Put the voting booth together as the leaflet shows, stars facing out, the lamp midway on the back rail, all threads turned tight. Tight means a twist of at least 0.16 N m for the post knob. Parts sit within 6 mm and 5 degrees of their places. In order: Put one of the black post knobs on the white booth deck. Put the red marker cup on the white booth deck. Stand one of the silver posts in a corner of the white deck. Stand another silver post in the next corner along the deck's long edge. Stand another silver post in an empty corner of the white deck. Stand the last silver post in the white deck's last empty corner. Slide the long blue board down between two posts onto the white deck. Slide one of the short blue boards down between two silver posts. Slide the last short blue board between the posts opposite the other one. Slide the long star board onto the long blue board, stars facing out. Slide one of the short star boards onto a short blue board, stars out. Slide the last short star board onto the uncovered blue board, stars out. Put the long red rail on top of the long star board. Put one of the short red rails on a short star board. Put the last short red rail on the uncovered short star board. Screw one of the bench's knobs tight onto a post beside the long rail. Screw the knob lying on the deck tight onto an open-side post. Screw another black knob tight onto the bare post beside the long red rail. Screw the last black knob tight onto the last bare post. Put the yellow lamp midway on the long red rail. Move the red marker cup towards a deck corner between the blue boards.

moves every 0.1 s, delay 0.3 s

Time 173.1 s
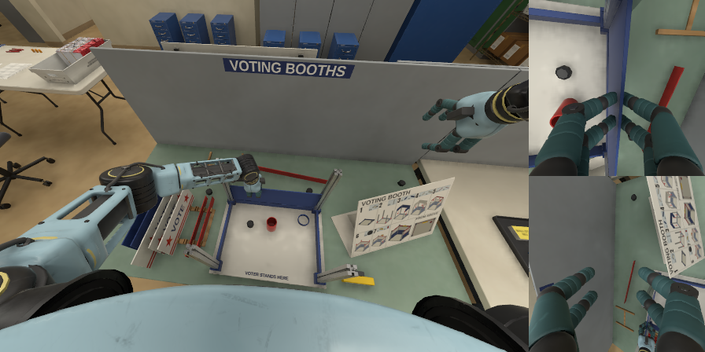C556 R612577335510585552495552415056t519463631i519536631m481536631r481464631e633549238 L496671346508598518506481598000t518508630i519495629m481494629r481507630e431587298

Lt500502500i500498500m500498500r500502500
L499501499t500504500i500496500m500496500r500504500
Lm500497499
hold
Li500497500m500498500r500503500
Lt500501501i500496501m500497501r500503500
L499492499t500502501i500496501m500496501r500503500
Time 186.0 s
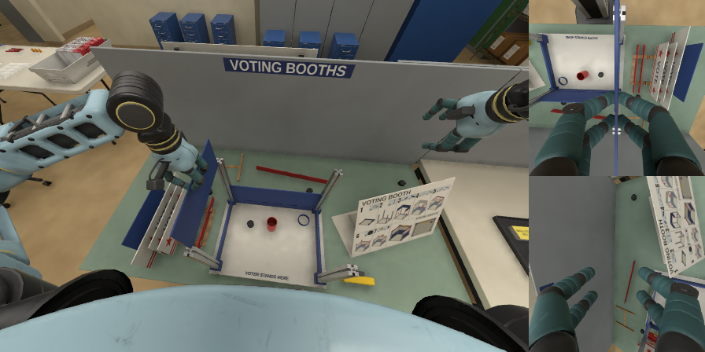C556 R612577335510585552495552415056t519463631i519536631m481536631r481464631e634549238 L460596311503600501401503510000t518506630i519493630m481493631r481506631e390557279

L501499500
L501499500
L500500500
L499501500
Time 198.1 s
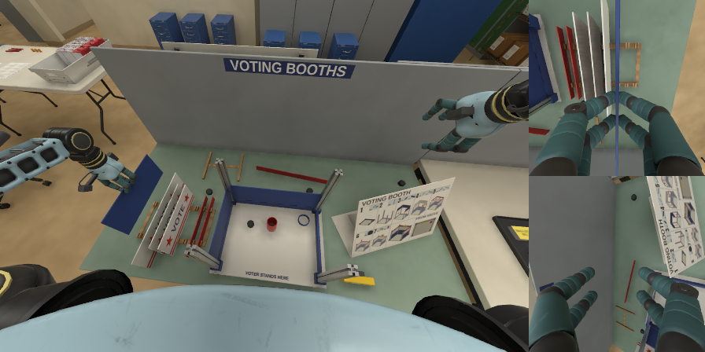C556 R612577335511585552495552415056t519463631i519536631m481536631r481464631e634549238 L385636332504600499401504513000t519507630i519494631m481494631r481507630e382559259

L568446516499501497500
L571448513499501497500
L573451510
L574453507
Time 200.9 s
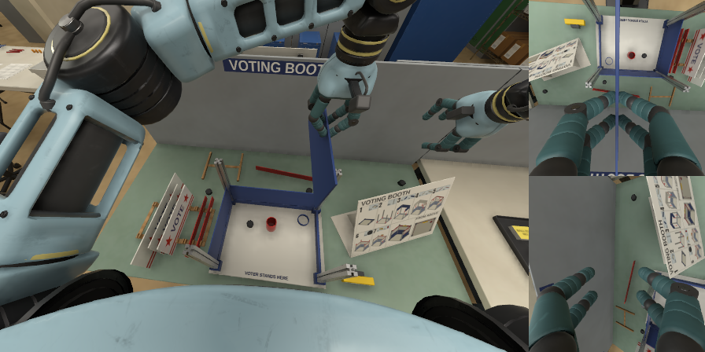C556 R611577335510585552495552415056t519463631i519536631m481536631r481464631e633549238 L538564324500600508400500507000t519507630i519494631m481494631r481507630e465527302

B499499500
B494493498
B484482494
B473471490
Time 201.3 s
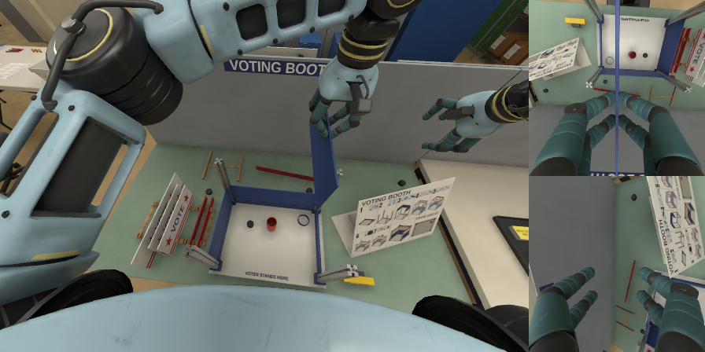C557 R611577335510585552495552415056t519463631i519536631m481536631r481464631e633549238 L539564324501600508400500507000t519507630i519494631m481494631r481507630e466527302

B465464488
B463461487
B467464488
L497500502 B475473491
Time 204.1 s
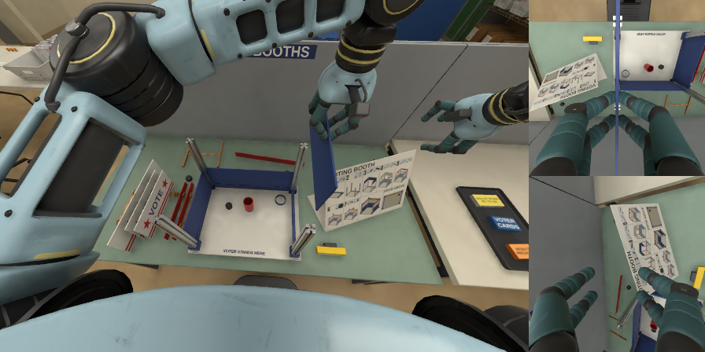C556 R611579335510585552495552415056t519463631i519536631m481536631r481464631e633550237 L539566324501600508400500507000t519507630i519494631m481494631r481507630e465528303

hold
hold
hold
L499509499
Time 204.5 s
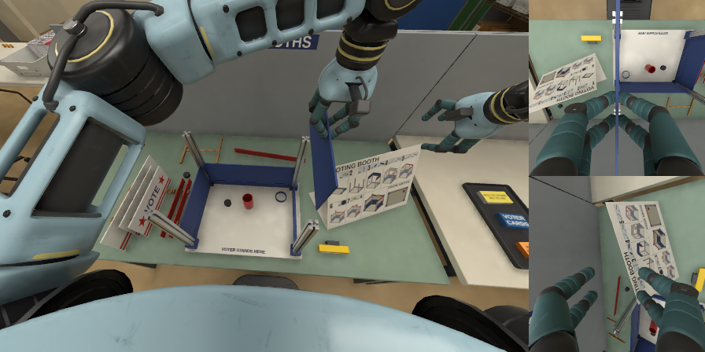C557 R611578335510585552495552415056t519463631i519536631m481536631r481464631e633549238 L539565324501600508400501506000t519507630i519494631m481494631r481507630e465528302

L500516501
L500521502500499500500
L500520502
L500514501
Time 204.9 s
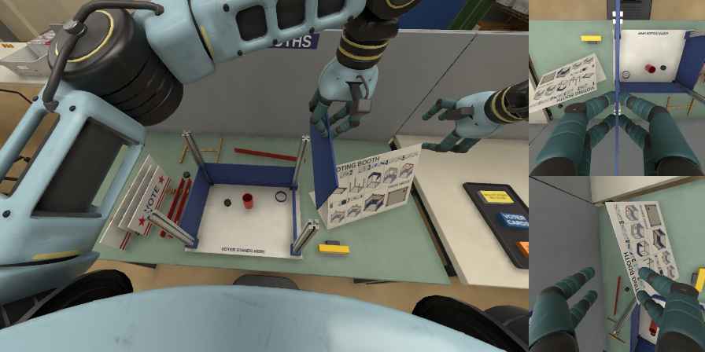C556 R611578335510585552495552415056t519463631i519536631m481536631r481464631e633549238 L539565324501600508400501507000t519507630i519494631m481494631r481507630e465528302

hold
L499502499500500500500
hold
L498499498
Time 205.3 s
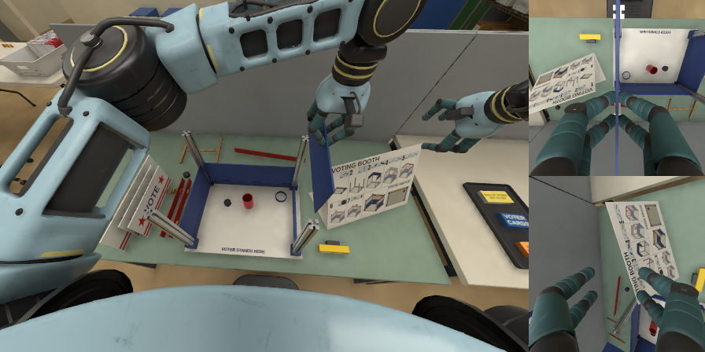C557 R611578335510585552495552415056t519463631i519536631m481536631r481464631e633549238 L540572325501600508400500506000t519507630i519494631m481494631r481507630e465531303

hold
L498502497
L499507495501500498500
L499513493502500498500
L499516493
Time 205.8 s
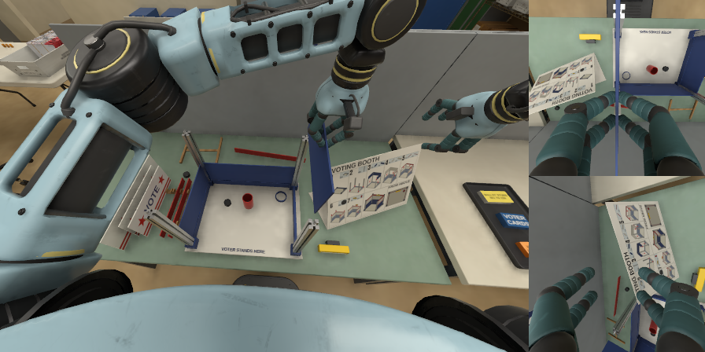C556 R611578335510585552495552415056t519463631i519536631m481536631r481464631e633549238 L540572325501600508400500506000t519507630i519494631m481494631r481507630e465532304

L498514493
L498508493
L498504494
L498501495500501499500
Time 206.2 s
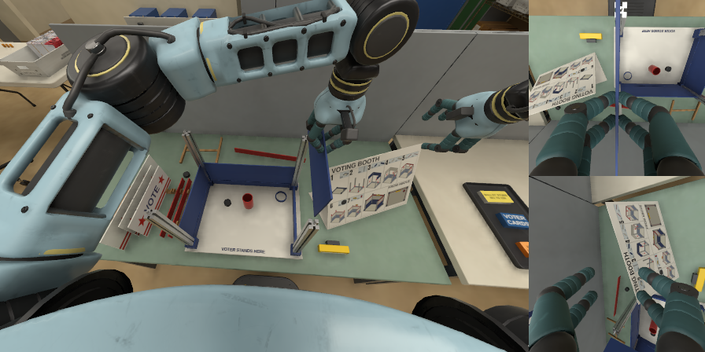C556 R611578335510585552495552415056t519463631i519536631m481536631r481464631e633549238 L540576323502600509400502506000t519507630i519494631m481494631r481507630e464533305

L497500496
L496499497500502500500
L496499497
L496499497
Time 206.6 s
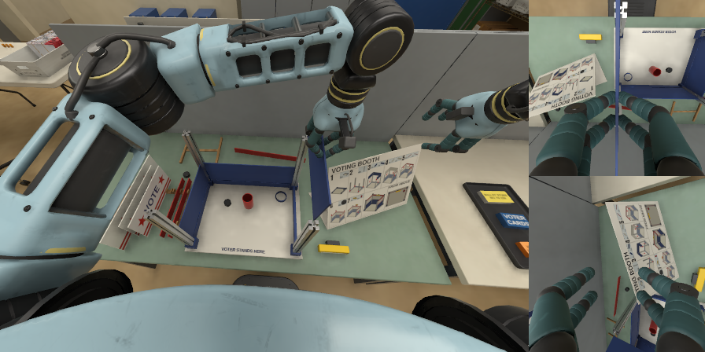C557 R611578335510585552495552415056t519463631i519536631m481536631r481464631e633549238 L540578322502600510400502506000t519507630i519494631m481494631r481507630e463534305

L497499497500501500500
hold
L499499497
L500499496500499500500
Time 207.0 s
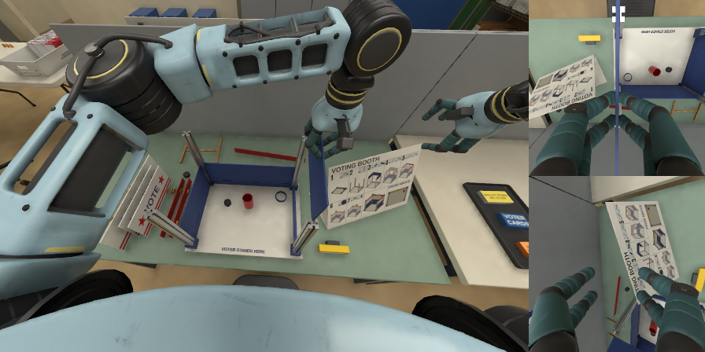C557 R611578335510585552495552415056t519463631i519536631m481536631r481464631e633549238 L539578321503600509400502508000t519507630i519494631m481494631r481507630e462534305

L500500495499499500500
L500502495498499500500
L499504497496500500500
L499506500495500500500
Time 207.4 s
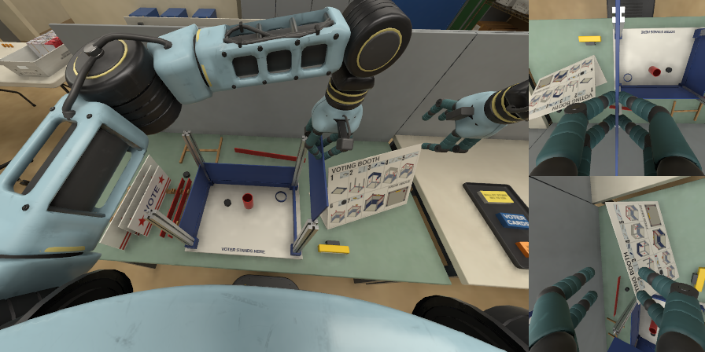C557 R611578335510585552495552415056t519463631i519536631m481536631r481464631e633549238 L539578321503600509400502508000t519507630i519494631m481494631r481507630e462534305

L499506503495500500500
L499507505495500500500e505505500
L499506505496500500500t500475485i500539467m500538468e504502499
L499503505
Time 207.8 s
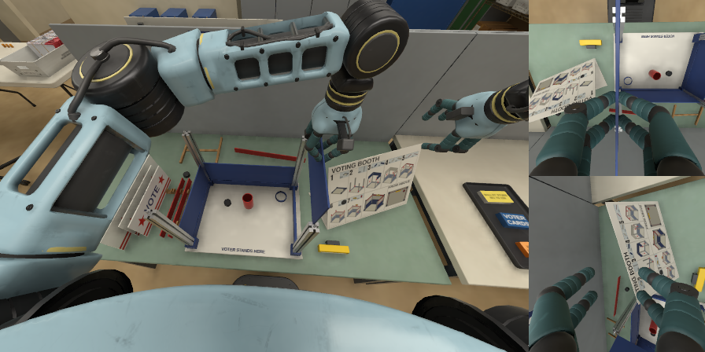C556 R611578335510585552495552415056t519463631i519536631m481536631r481464631e633549238 L539580320503600505400502507000t519507630i519494631m481494631r481507630e462535306

L498500504
L498499503500499500500
L497499502
L497499501500498500500
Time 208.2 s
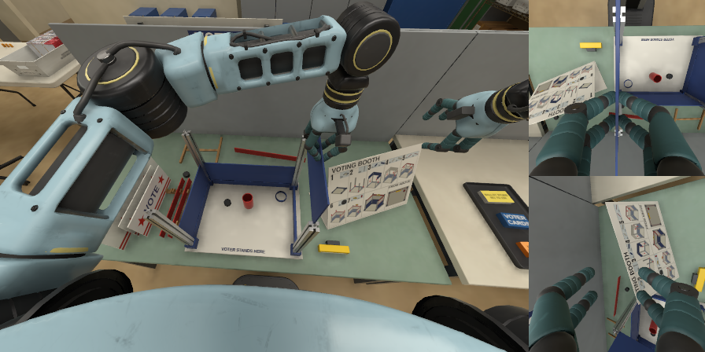C557 R611577335510585552495552415056t519463631i519536631m481536631r481464631e633549238 L539581322502600501400502507000t519507630i519494631m481494631r481507630e463536305

L497499501
L497499501
L497499500500499500500
L497499500
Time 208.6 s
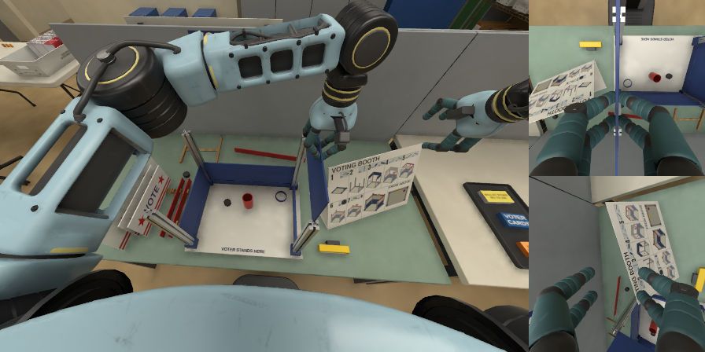C556 R611577335510585552495552415056t519463631i519536631m481536631r481464631e633549238 L539581323502600501400502506000t519507630i519494631m481494631r481507630e463536305

L498500500
L500501500500501500500
L500503500
L500504499
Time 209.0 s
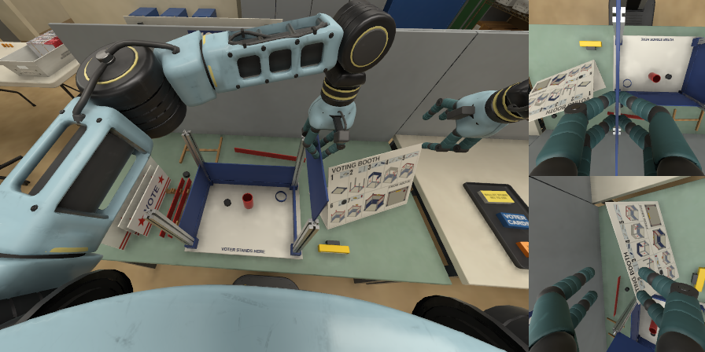C557 R611577335510585552495552415056t519463631i519536631m481536631r481464631e633549238 L538581324502600500400502505000t519507631i519494631m481494631r481507630e463536306

L499504499
hold
hold
hold
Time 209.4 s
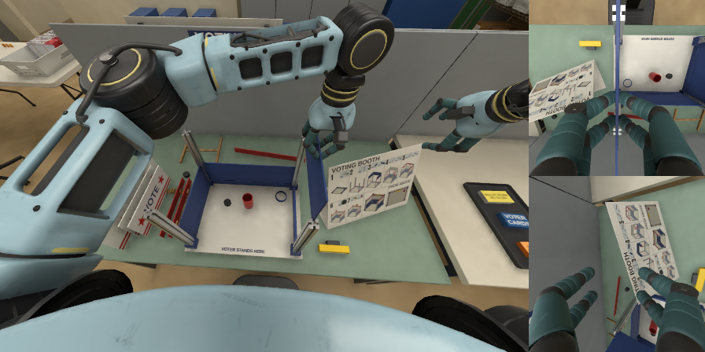C557 R611577335510585552495552415056t519463631i519536631m481536631r481464631e633549238 L539582324502600500400502506000t519507631i519494631m481494631r481507630e463537306

hold
hold
hold
L497499498
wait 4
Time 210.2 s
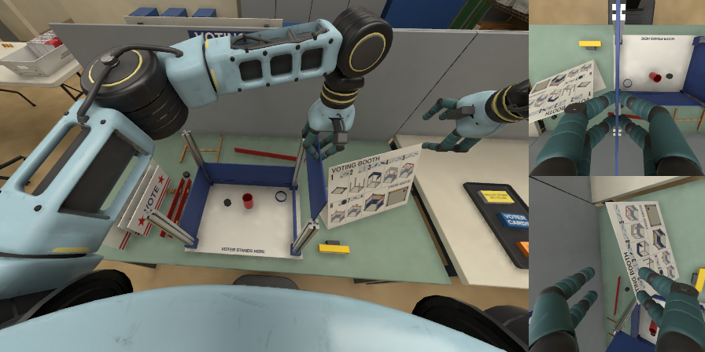C557 R611577335510585552495552415056t519463631i519536631m481536631r481464631e633549238 L539583324502600500400502506000t519507631i519494631m481494631r481507630e463537306

L499510499499500500500
L499522499
L499534499
L499541499
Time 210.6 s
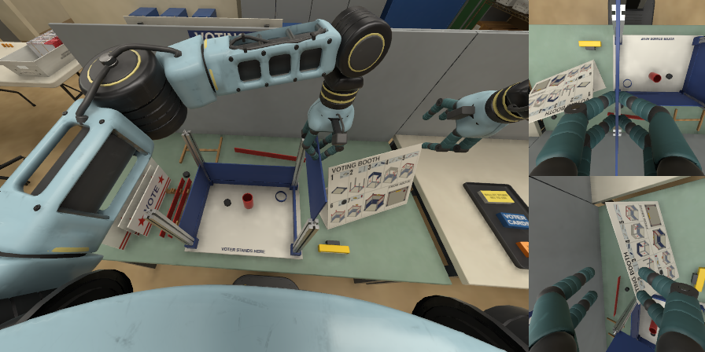C557 R611577335510585552495552415056t519463631i519536631m481536631r481464631e633549238 L538583324502600500400502506000t519507631i519494631m481494631r481507630e463537306

L499549499
L499556499e502526503
L499561498e502528502
L499563498e503526501
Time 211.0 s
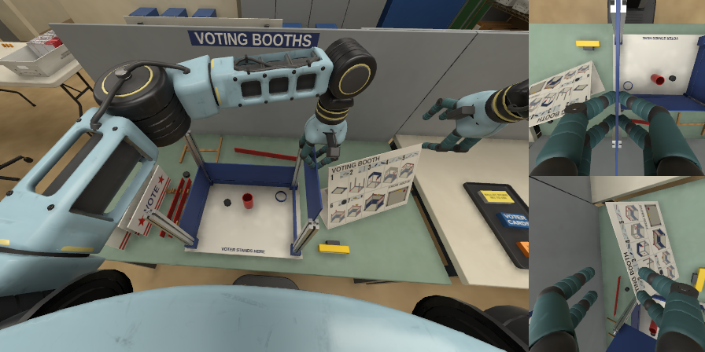C557 R611577335510585552495552415056t519463631i519536631m481536631r481464631e633549238 L539594324502600499400502506000t519507631i519494631m481494631r481507630e463542307

L498564498
L498563498
L498563499
L499562498
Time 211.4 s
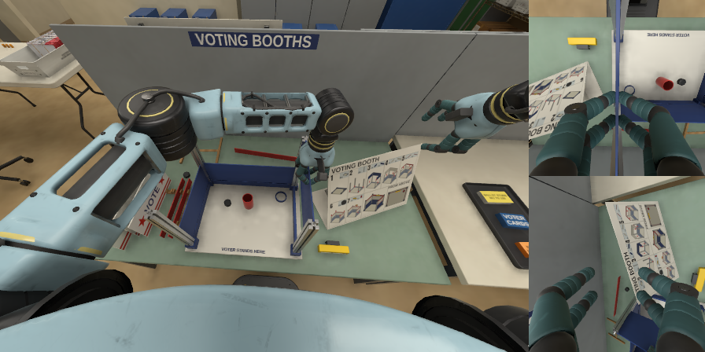C556 R611578335510585552495552415056t519463631i519536631m481536631r481464631e633549238 L539614324502600499400502506000t519507631i519494631m481494631r481507630e463550308

L499561498
L499557498
L498548498e511523492
L499537498
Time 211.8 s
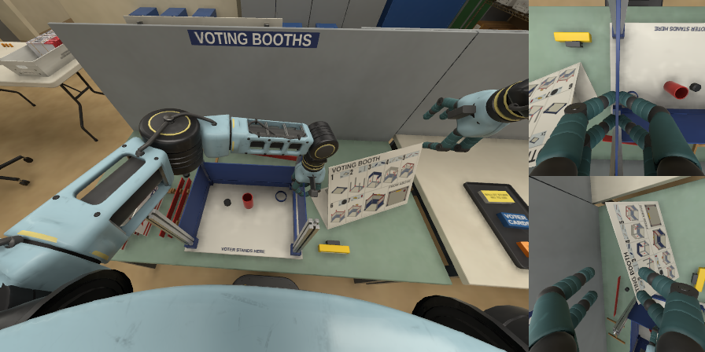C557 R611577335510585552495552415056t519463631i519536631m481536631r481464631e633549238 L539631324502600499400502506000t519507631i519494631m481494631r481507630e465560307

L498527498
L499519499
L499511499
hold
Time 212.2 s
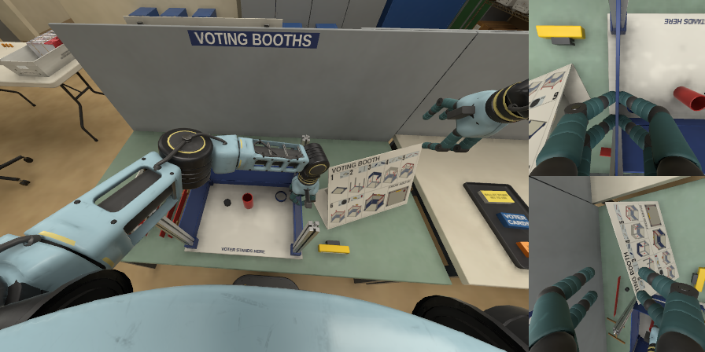C557 R611577335510585552495552415056t519463631i519536631m481536631r481464631e633549238 L539648324502600499400502506000t519507631i519494631m481494631r481507630e468569304

hold
hold
L499499499
hold
hold
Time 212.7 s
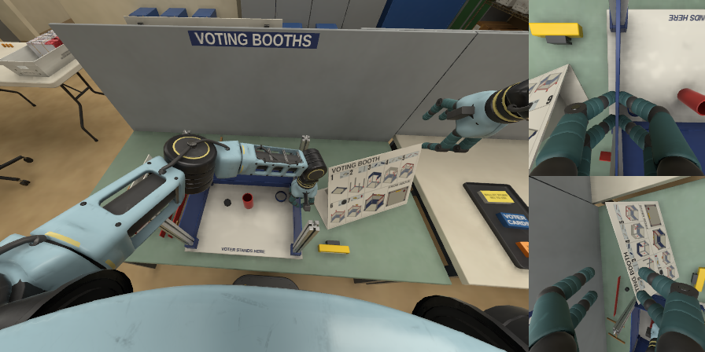C556 R611577335510585552495552415056t519463631i519536631m481536631r481464631e633549238 L539653324502600499400502506000t519507631i519494631m481494631r481507630e469571303

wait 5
Lt500482490i500530479m500529479r500472481
Lt500495498i500510496m500510496r500491496
Lt500501500i500499500m500499500r500501500
Lt500503500i500496500m500497500r500503500
Lt500505500i500494500m500494500r500505500
Lt500507500i500491499m500492499r500507500
Li500493499
Lt500503500i500496500m500496500r500503500
L499497499i500499500
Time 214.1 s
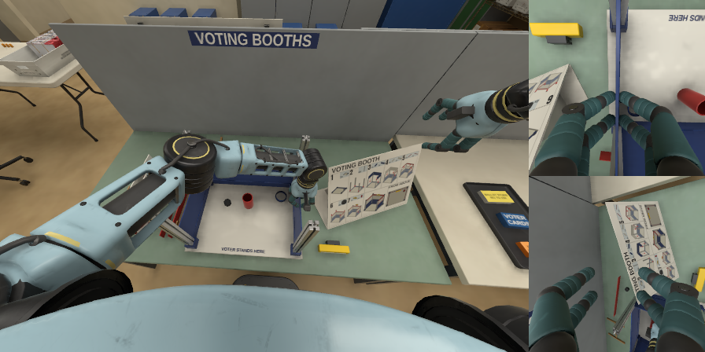C556 R611577335510585552495552415056t519463631i519536631m481536631r481464631e633549238 L539653324502600499400502506004t519511631i519490631m481491631r481511631e469571303

L498486499
L495474500
L485465501
L471465503
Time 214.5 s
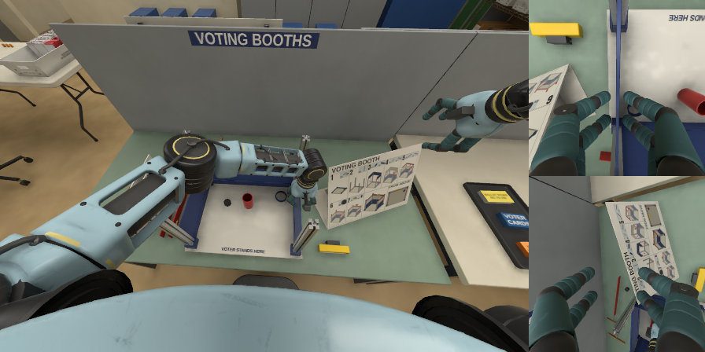C556 R611577335510585552495552415056t519463631i519536631m481536631r481464631e633549238 L539653324502600499400502506016t519516631i519484631m481484631r481516631e469571303

L449472506e448480514
L431482508e434482511
L418490509e427484506
L413496509e423488498
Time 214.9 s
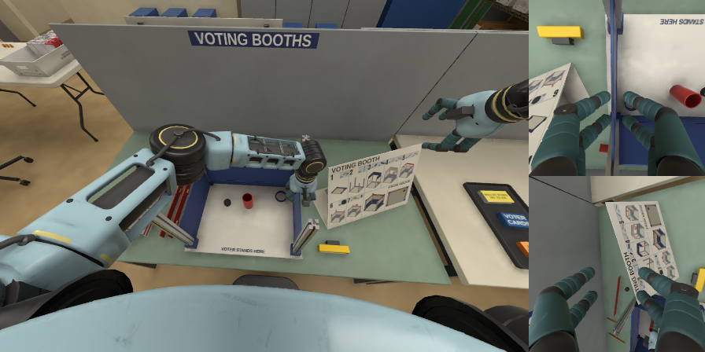C556 R611577335510585552495552415056t519463631i519536631m481536631r481464631e633549238 L535644324502600500400502506016t519516631i519484631m481484631r481516631e463566306

L411499509e425490491
L411501508e427492484
L411503507e430491478
L411503507
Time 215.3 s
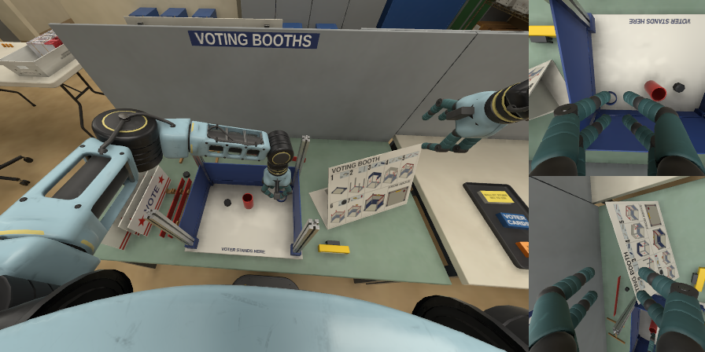C557 R611577335510585552495552415056t519463631i519536631m481536631r481464631e633549238 L516640327503600500400503506016t519516631i519484631m481484631r481516631e440561308

L410504507499500502500
L410504507
L410504506
L410504506e454494460
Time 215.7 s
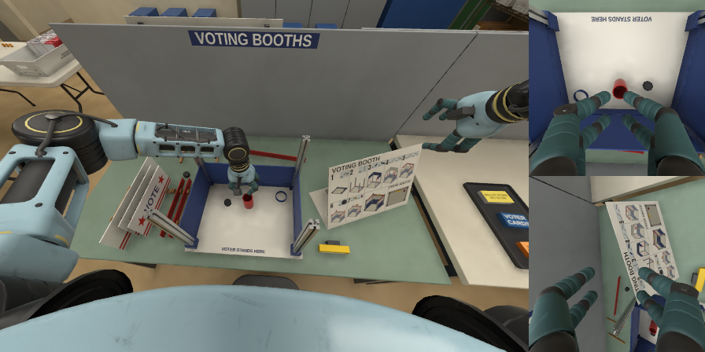C556 R612577335510585552495552415056t519463631i519536631m481536631r481464631e634549238 L485640330503600500400503506016t519516631i519484631m481484631r481516631e417558302

L411504505
L411505505
L411505504
L411505504
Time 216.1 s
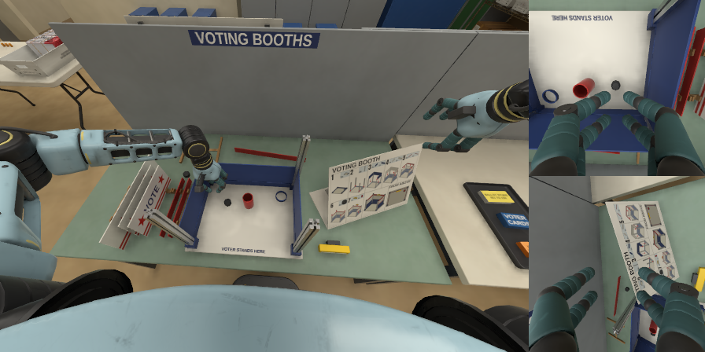C556 R612577335510585552495552415056t519463631i519536631m481536631r481464631e634549238 L457641333502600500400502506016t519516631i519484631m481484631r481516631e399556290

L411505504
L411506504e486500474
L411506504e490499480
L412507503501500502500e494500488
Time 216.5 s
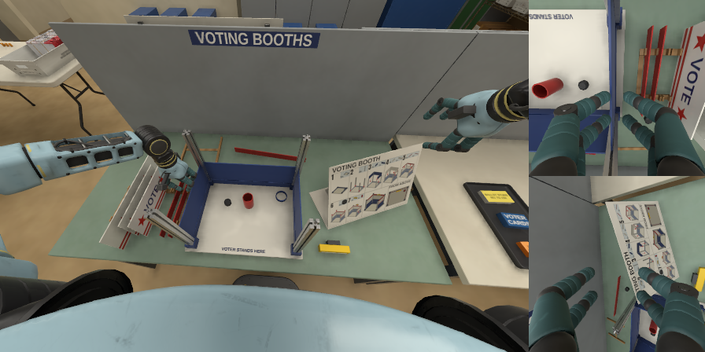C556 R612577335510585552495552415056t519463631i519536631m481536631r481464631e634549238 L432642335502600500400502506016t519516631i519484631m481484631r481516631e389556277

L412508502
L414510501
L420513501
L429515501501499502500
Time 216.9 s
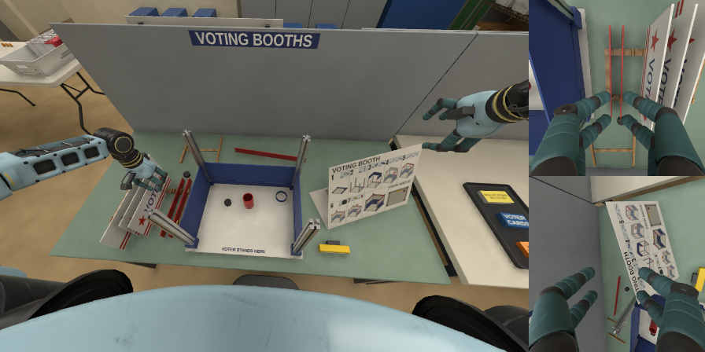C556 R612577335510585552495552415056t519463631i519536631m481536631r481464631e634549238 L401645336502600499400502506016t519516631i519484631m481484631r481516631e385556269

L446519501
L463520500
L480515500501500502500
hold
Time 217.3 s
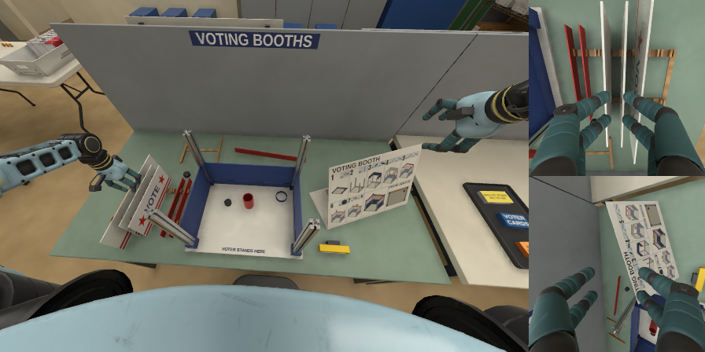C556 R612577335510585552495552415056t519463631i519536631m481536631r481464631e634549238 L377648337502600500400502506016t519516631i519484631m481484631r481516631e386559270

hold
hold
hold
hold
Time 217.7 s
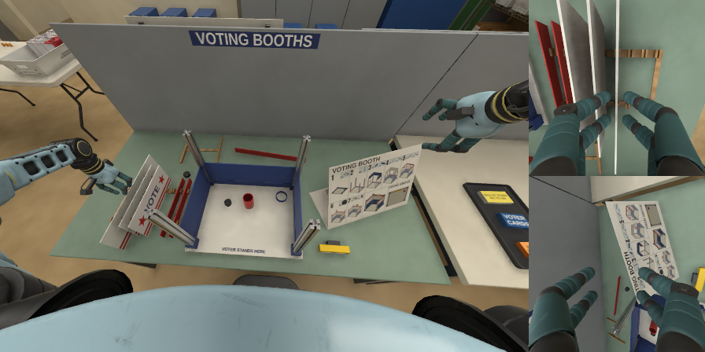C557 R612577335510585552495552415056t519463631i519536631m481536631r481464631e634549238 L365654337500600500400500505016t519516631i519484631m481484631r481516631e388562273

hold
hold
L502499500
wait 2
L502500499
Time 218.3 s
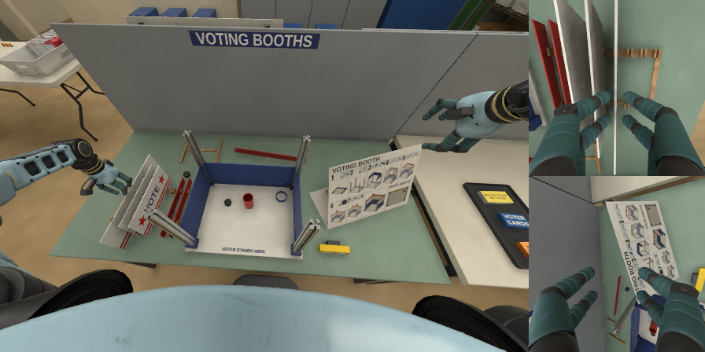C556 R612577335510585552495552415056t519463631i519536631m481536631r481464631e634549238 L365654337499600500400499505016t519516631i519484631m481484631r481516631e388562273

hold
hold
L500499499
L500505499
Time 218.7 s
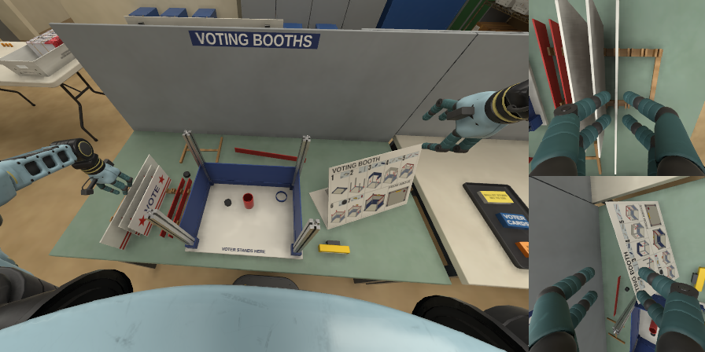C556 R612577335510585552495552415056t519463631i519536631m481536631r481464631e634549238 L365654337499600500400499505016t519516631i519484631m481484631r481516631e388562274

L500516499
L500525499499501500500
L500526498
L500520499
